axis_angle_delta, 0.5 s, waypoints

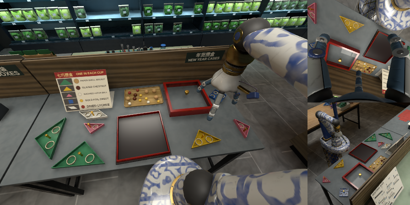R 336 -109 369, 0 0 -100, 1 100 0, 142, tips 0 -82 147, 71 41 147, -71 41 147. Base. Camera 18 147 749, 65 -3 -76, -5 -100 0

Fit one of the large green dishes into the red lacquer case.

position: 0.3 2.2 0.0; rotation: -0.13 -0.21 -0.97 13.8
